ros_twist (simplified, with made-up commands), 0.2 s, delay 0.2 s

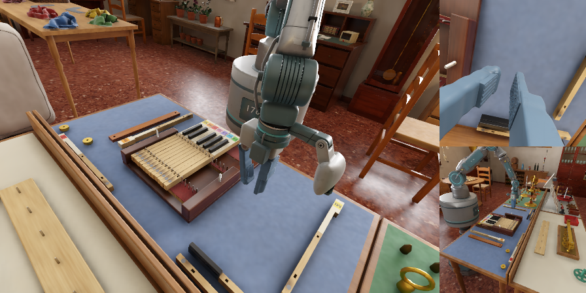R 549 97 826, 1 1 -100, 32 95 1, 18. Base. Camera 920 119 1196, -76 -25 -60, -39 92 10

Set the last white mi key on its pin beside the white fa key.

twist: {linear: {x: 0.074, y: 0.222, z: -0.060}, angular: {x: 0.00, y: 0.00, z: 0.00}}
gripper: {position: 0.018}
cmd_vel: {linear: {x: 0.000, y: 0.000}, angular: {z: 0.00}}
